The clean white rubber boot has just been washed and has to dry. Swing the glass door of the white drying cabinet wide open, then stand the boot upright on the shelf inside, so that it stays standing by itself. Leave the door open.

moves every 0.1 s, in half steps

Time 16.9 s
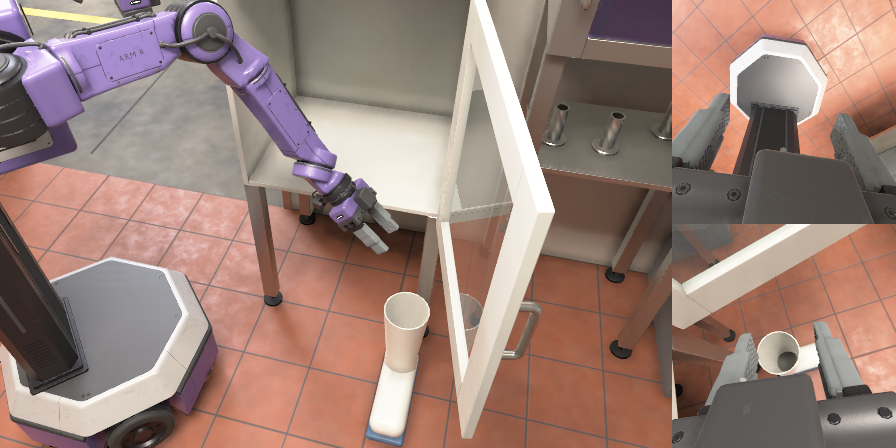C546 R522716449568568472462500408053e443605458 L407635493501600500548500412094e363563563

R500538500e500538500 L500538500e500538500
R500548500e500548500 L500548500e502546501
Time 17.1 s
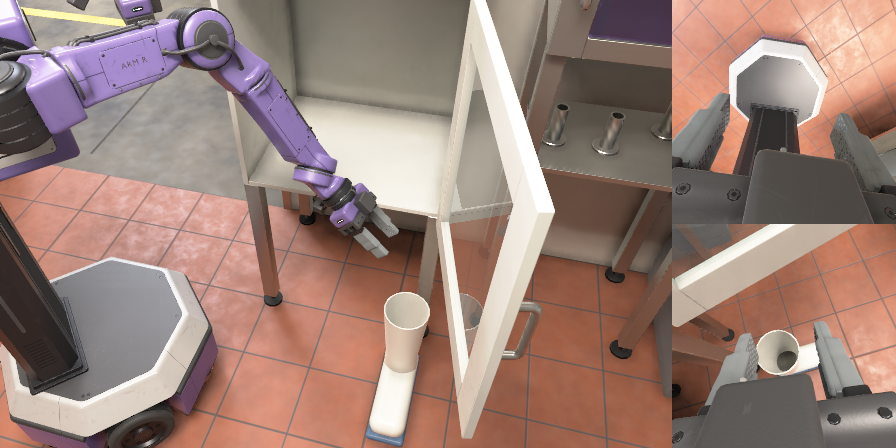C546 R522720449568568472462500408053e443608458 L407639494501600500548500412094e363566563

R500558500e501558498 L500558500e504552499
R500556500e501556498 L500556500e502552501
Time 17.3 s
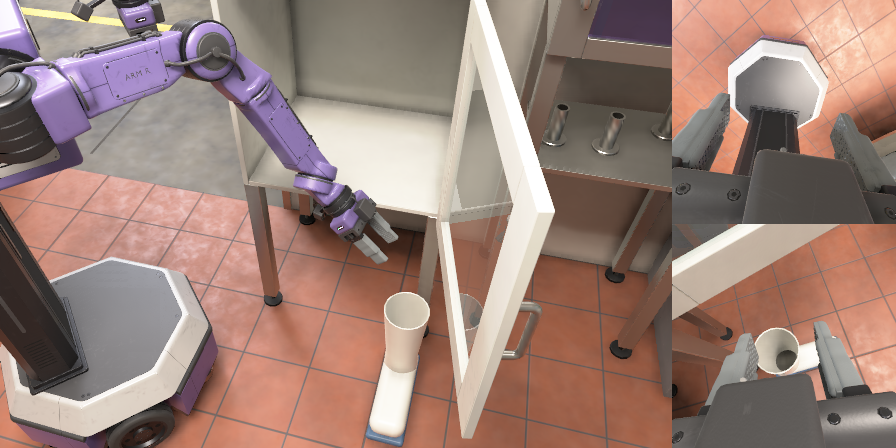C546 R522725449568568472462500408053e443613458 L407644494501600500548500412094e363570563

R500554500e501554498 L500554500e502552501
R500550500e501552498 L500550500e500550500
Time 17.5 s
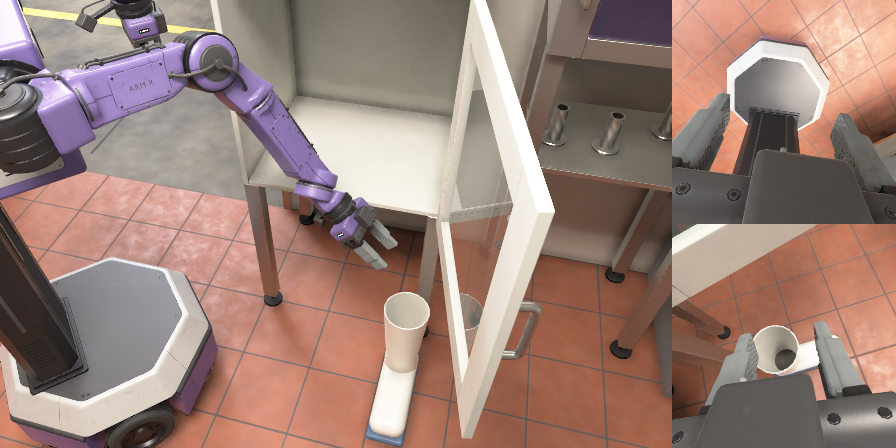C546 R522729449567568472462500408053e443618458 L407649494501600500548500412094e363575563

R500548500e500548500 L498548499e500550500
R500548500e500550500 L500550500e500550500
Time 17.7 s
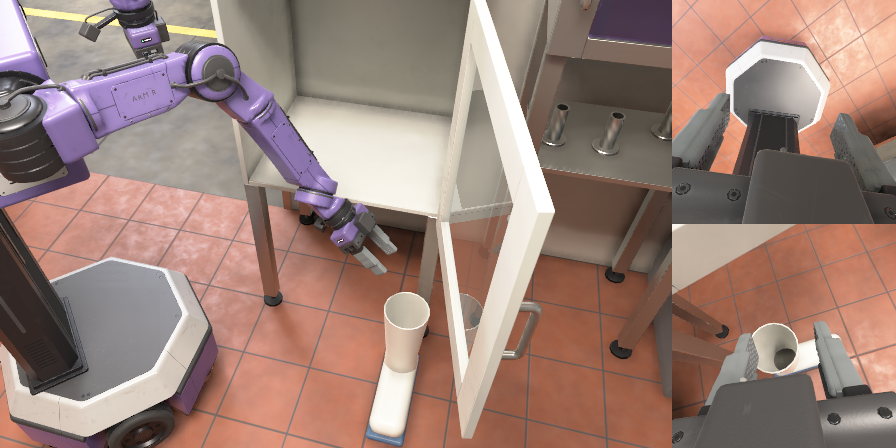C546 R522734449567568472462500408053e443623458 L407653493501600500548500412094e363579563

R500548500e500548500 L500548500e500550500
R500550500e500550500 L500550500e500550500
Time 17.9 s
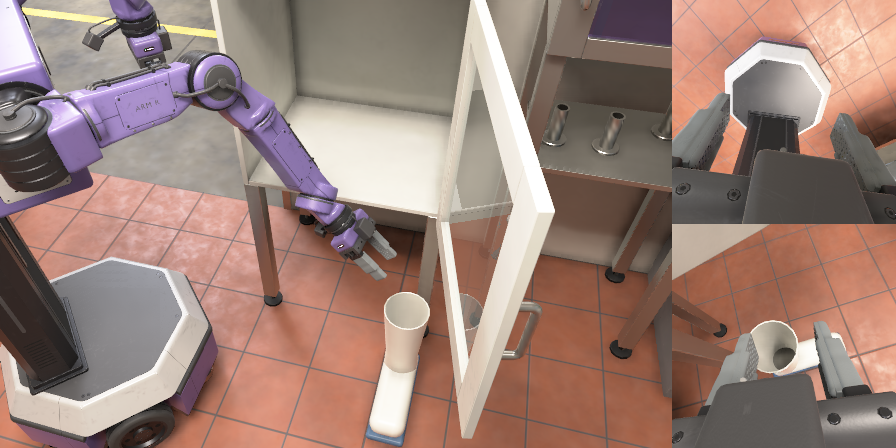C546 R522738449568568472462500408053e443627458 L407657494501600500548500412094e363584563

R500550500e500550500 L500548500e500550500
R500548500e500550500 L500548500e500550500
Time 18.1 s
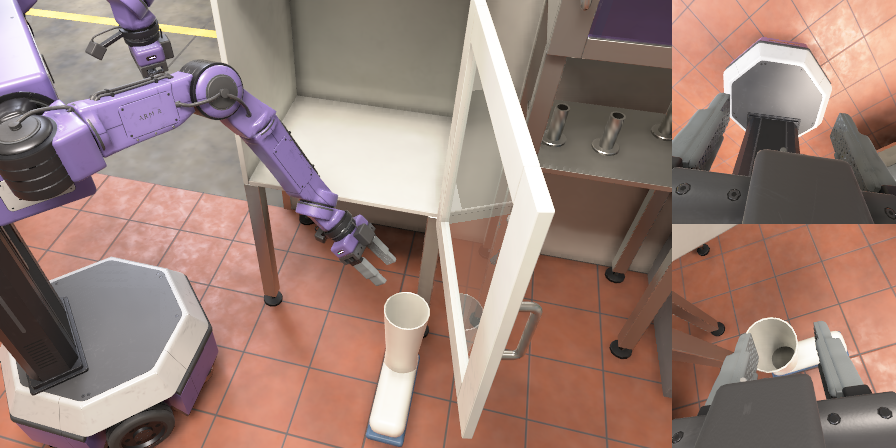C546 R522742449567568472462500408053e443631458 L407662494501600500548500412094e363588563

R500550500e500550500 L500550500e500550500
R500550500e500550500 L500550500e500550500
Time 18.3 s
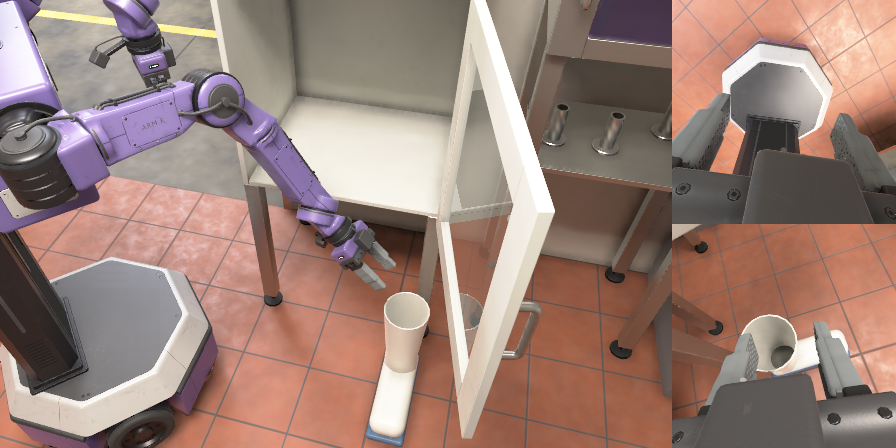C546 R522747449568568472462500408053e443635458 L407666494501600500548500412094e363592563

R500548500e500550500 L500550500e500550500
R500550500e500550500 L500550500e500550500
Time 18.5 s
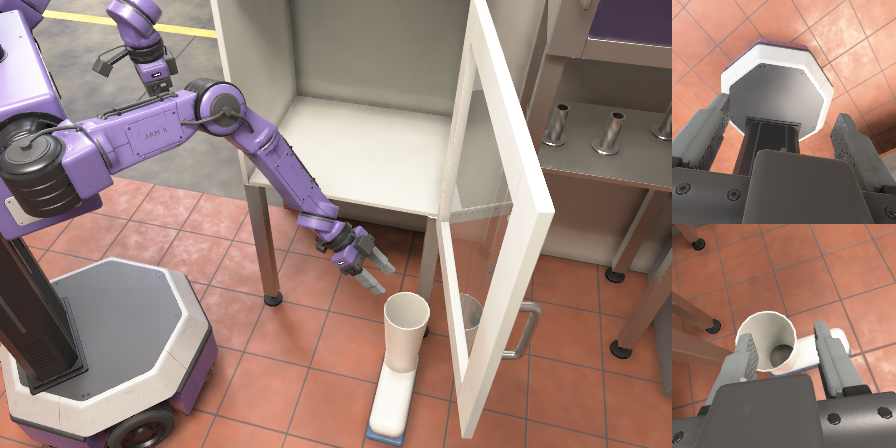C546 R522751449567568472462500408053e443640458 L407670494501600500548500412094e363597563

R500548500e500548500 L498548499e498550499
R500552500e500554500 L498552499e500552500
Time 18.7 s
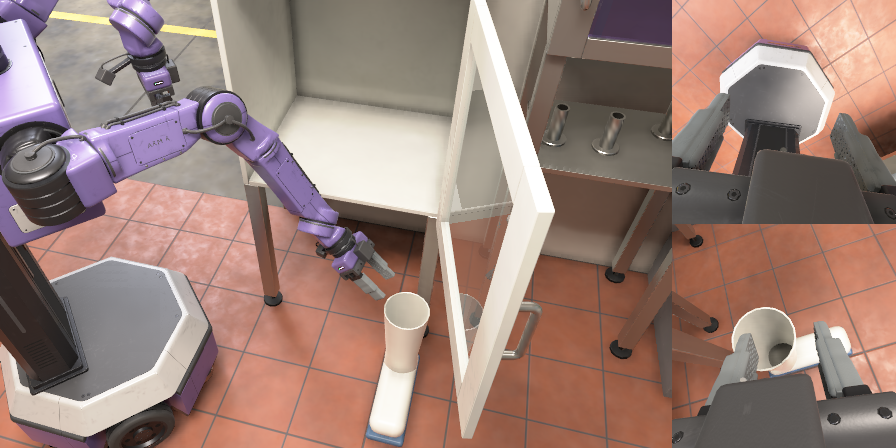C546 R522755449568568472462500408053e443644458 L407675493501600500548500412094e363601563

R500548500e500550500 L500550500e500550500
R500548500e500548500 L500548500e500548500
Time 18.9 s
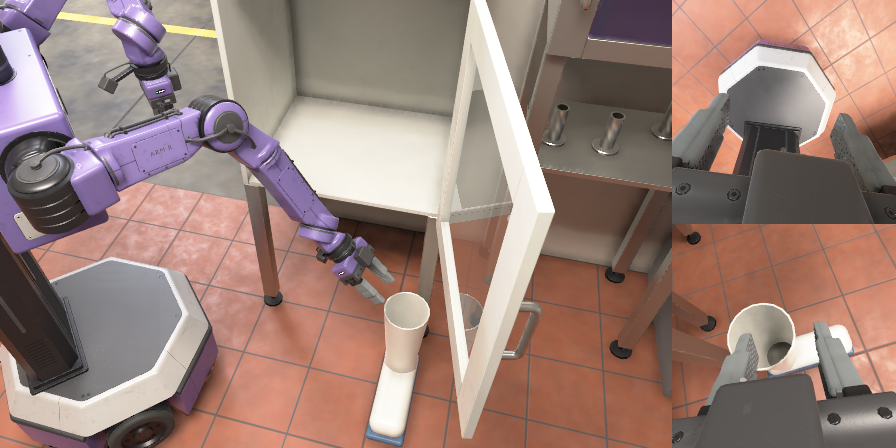C546 R522760449568568472462500408053e443649458 L407679494501600500548500412094e363606563

R500546500e500546500 L500546500e500548500
R500548500e500548500 L500548500e500548500
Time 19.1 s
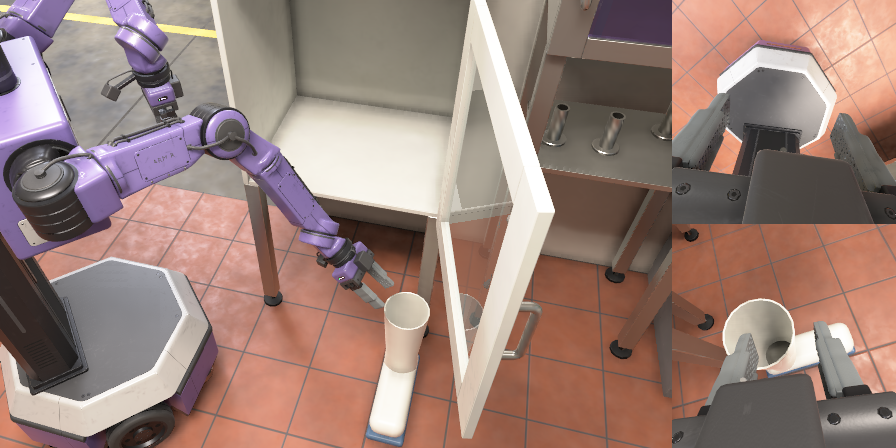C546 R522764449568568472462500408053e443653458 L407683493501600500548500412094e363610563

R500548500e500548500 L500548500e500548500
R500548500e500550500 L500548500e500548500
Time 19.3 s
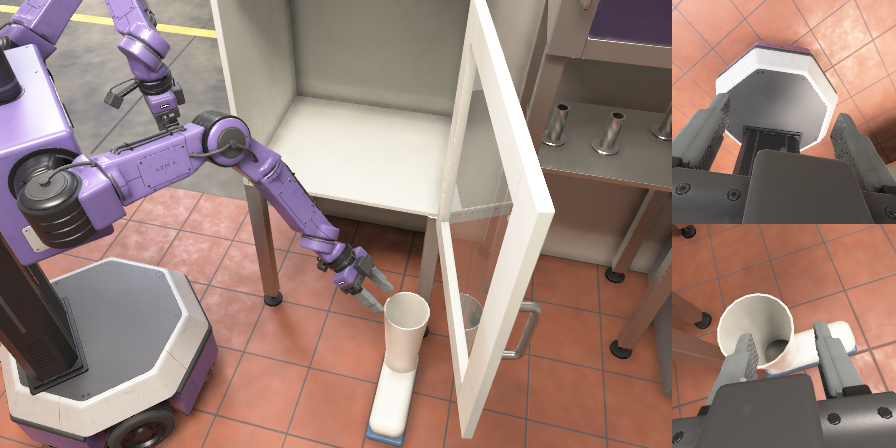C546 R522768449567568472462500408053e443657458 L407687494501600500548500412094e363614563

R500546500e500548500 L500546500e500548500
R500542500e499544502 L500542500e498546499
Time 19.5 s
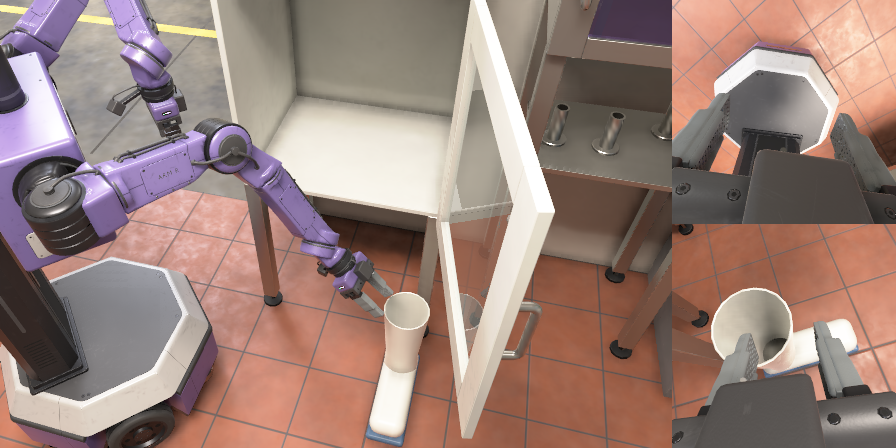C546 R522772449568568472462500408053e443661458 L407691493501600500548500412094e363618563

R500536500e497536503 L500536500e496544499
R500526500e499526504 L500526500e496532499
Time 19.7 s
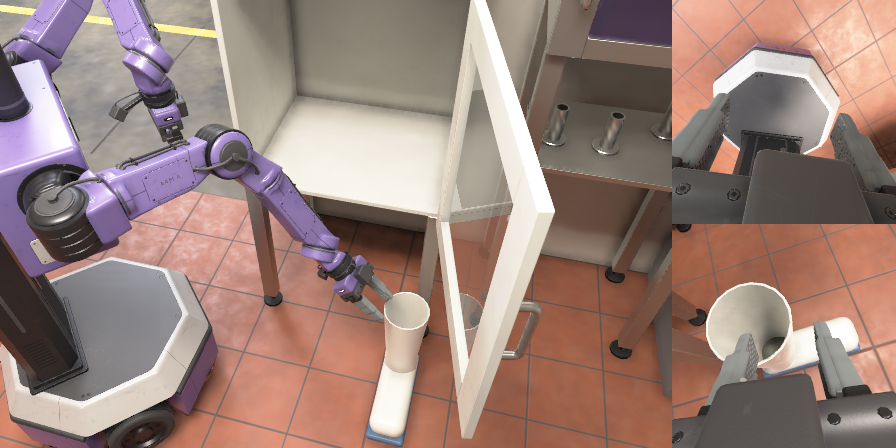C546 R522775449568568472462500408053e443665458 L407694494501600500548500412094e363622563

Le498518499
hold
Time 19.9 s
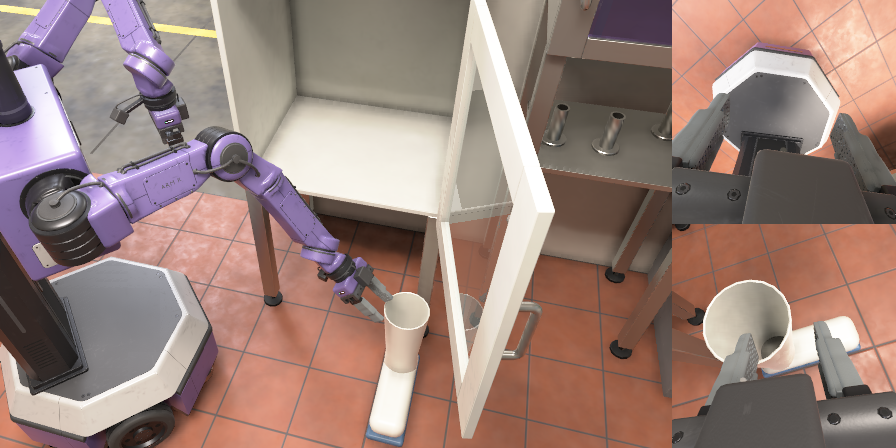C546 R522776449568568472462500408053e442666459 L407695494501600500548500412094e363624563

hold
R508510496e513512487
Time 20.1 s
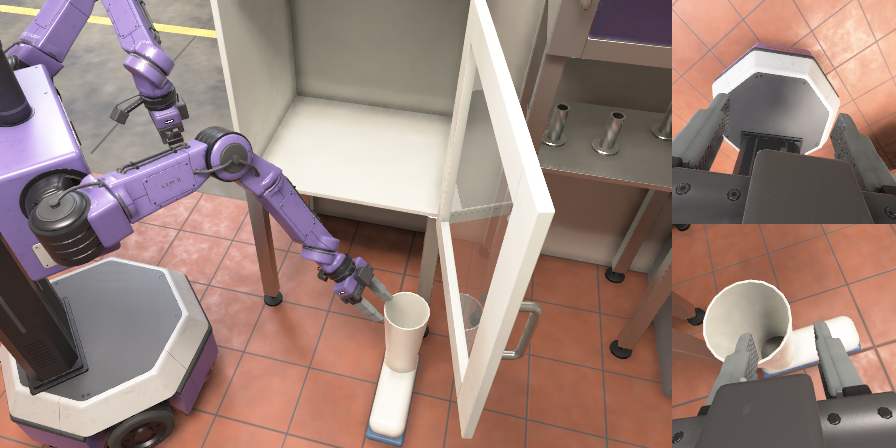C546 R522776449568568472462500408053e442666459 L407695494501600500548500412094e363624563

R517522493e521520473
R532540487e530544460
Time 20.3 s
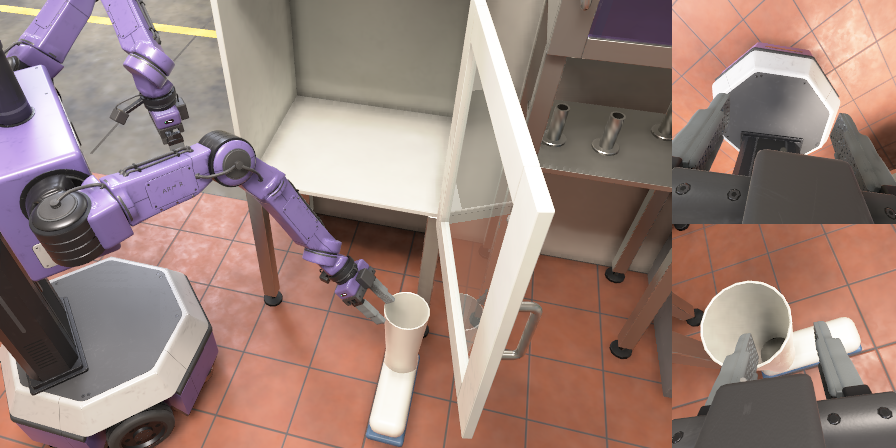C546 R524778448567568472462500408053e444668457 L407695494501600500548500412094e363624563

R544554483e528566453
R549558480
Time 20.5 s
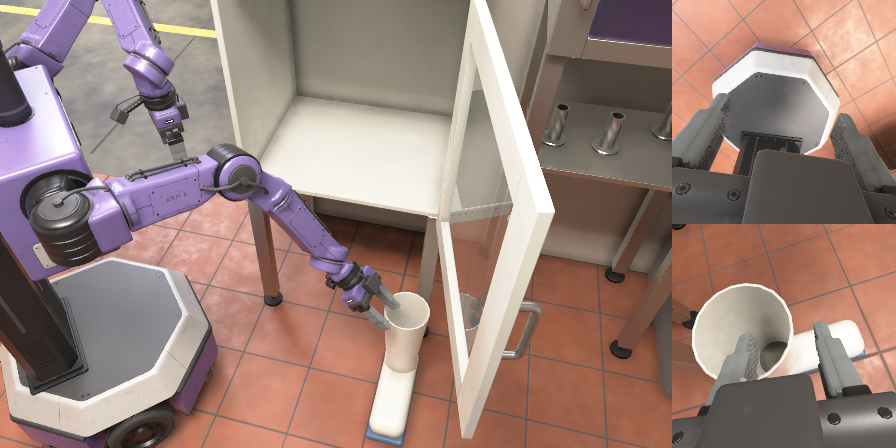C546 R528783447567569472462500408053e447672453 L407695494501600500548500412094e363624563

R547556480
R541548484
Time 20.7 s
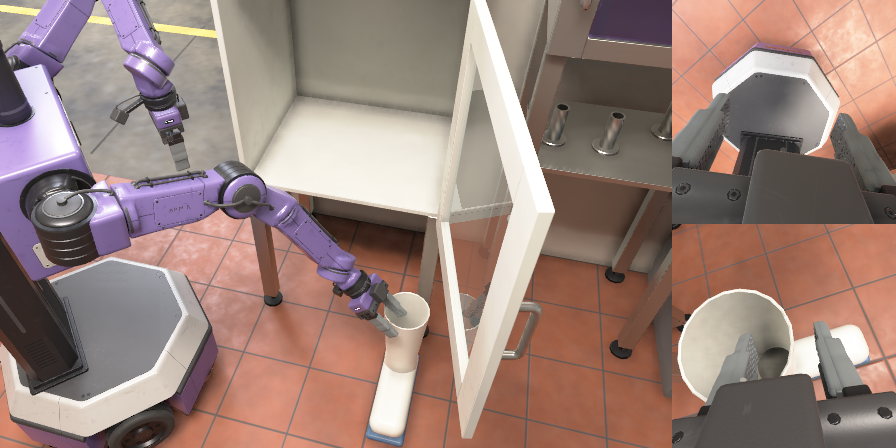C546 R532788445567568472462500408053e449679448 L407695494501600500548500412094e363624563

R536542487
R529534489
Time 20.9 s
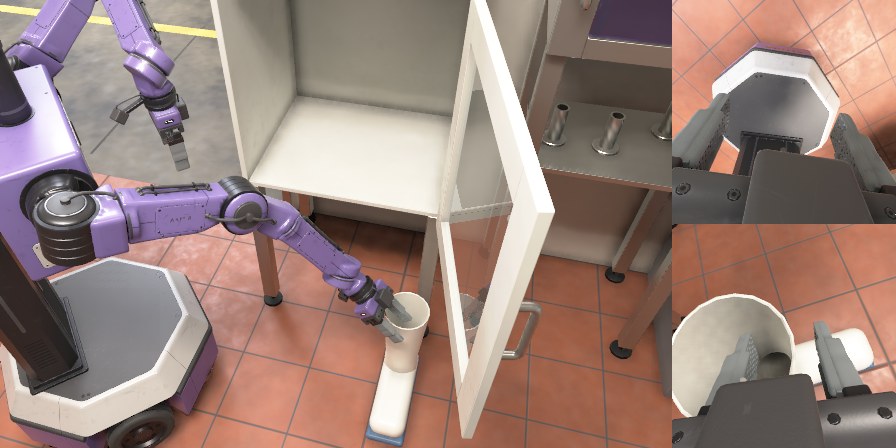C546 R535791444567568472462500408053e449686444 L407695494501600500548500412094e363624563

R522526491
R513516494
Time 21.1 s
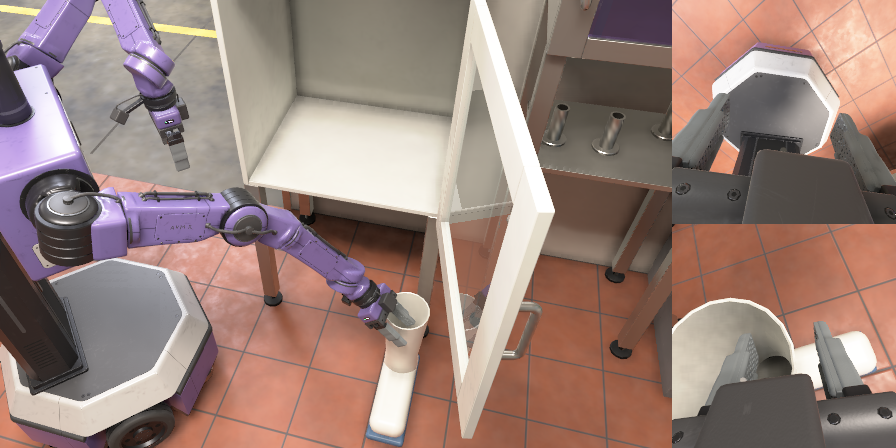C546 R536794443567568472462500408053e449690441 L407695493501600500548500412094e363624563

hold
hold
